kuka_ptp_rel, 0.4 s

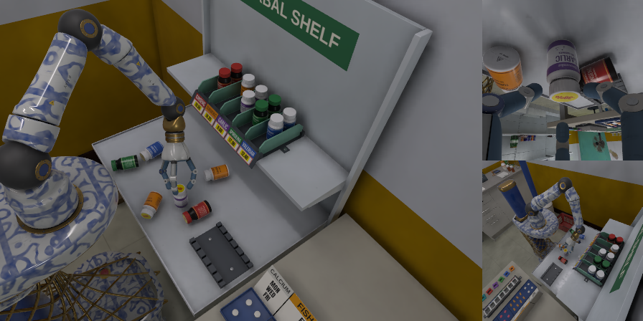R joints -39 55 -33 111 1 46 78, 397 -39 834, -30 -52 -80, 46 -82 35, 60, tips 0 -37 147, 33 19 147, -35 20 146. Torso joints 569. Base. Camera 142 -658 1728, 42 50 -76, 81 -59 5

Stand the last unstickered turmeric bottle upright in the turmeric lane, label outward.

PTP_REL {A1 4.54, A2 -4.46, A3 1.08, A4 -1.62, A5 5.11, A6 3.38, A7 -0.15}
GRIP(58.9)
SET_index({index_x -0.5, index_y -0.5, index_z -0.9})
SET_middle({middle_x 1.2, middle_y -0.9, middle_z -0.4})
